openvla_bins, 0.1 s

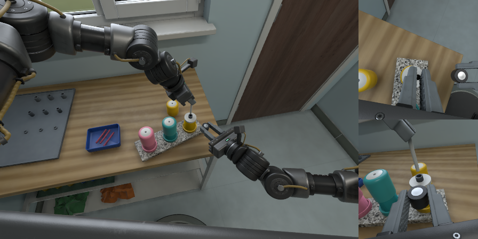R 105 31 659, -56 -51 65, 82 -47 33, 27. L 47 -72 654, 48 34 81, 38 75 -54, 7. Base. Camera 691, 0 -58 -81

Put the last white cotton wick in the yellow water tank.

128 128 128 128 128 128 0 128 130 131 127 127 129 10 128 128 128
